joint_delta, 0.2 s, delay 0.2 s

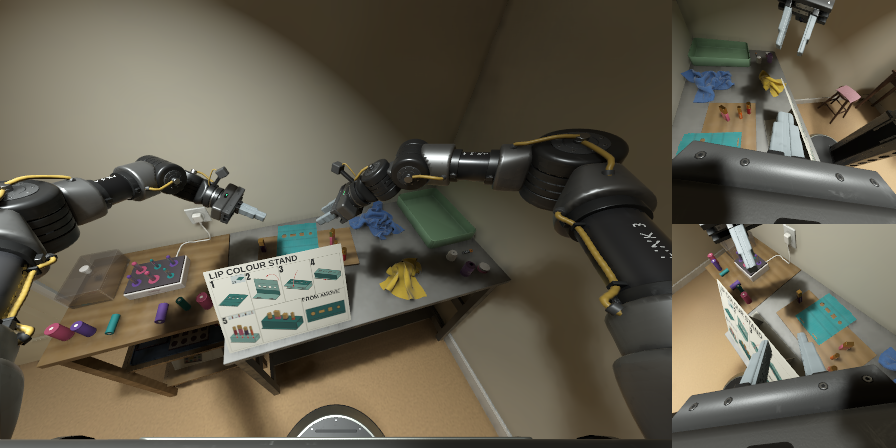R joints 94 19 -106 89 -31 6 -90, 610 36 1190, 19 68 -71, 96 -27 0, 38. L joints 85 40 -104 63 -38 61 -140, 621 222 1174, -10 -88 -46, -99 11 0, 0. Torso joints 947. Base. Camera 133 2 1645, 70 0 -72, 0 -100 0

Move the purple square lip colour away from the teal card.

R501504500505500498500500 L500502503506500495502500 B508500508
